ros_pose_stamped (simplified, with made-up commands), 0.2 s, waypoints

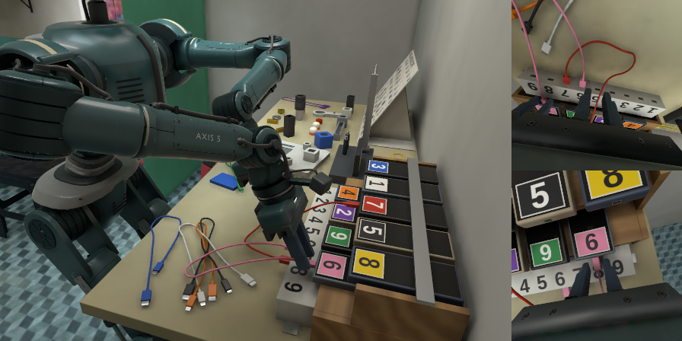R 543 -208 85, 42 -1 -91, 0 -100 1, 24. L 453 -88 101, 42 -1 -91, 1 100 0, 21. Base. Camera 619 -718 503, -28 85 -45, 95 31 1
right_pose: {position: {x: 0.5428, y: -0.2082, z: 0.0848}, orientation: {x: 0.976, y: -0.002, z: 0.216, w: 0.004}}
right_gripper: {position: 0.0244}
left_pose: {position: {x: 0.4535, y: -0.0875, z: 0.1005}, orientation: {x: 0.002, y: 0.977, z: -0.002, w: 0.213}}
left_gripper: {position: 0.0209}
base: {forward: 0.0000, left: 0.0000, turn_left: 0.000}

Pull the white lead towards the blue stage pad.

right_pose: {position: {x: 0.5171, y: -0.2009, z: 0.0921}, orientation: {x: 0.980, y: -0.034, z: 0.194, w: 0.010}}
left_pose: {position: {x: 0.4305, y: -0.0779, z: 0.1054}, orientation: {x: 0.029, y: 0.981, z: -0.006, w: 0.190}}
left_gripper: {position: 0.0159}
base: {forward: 0.0005, left: -0.0001, turn_left: 0.000}
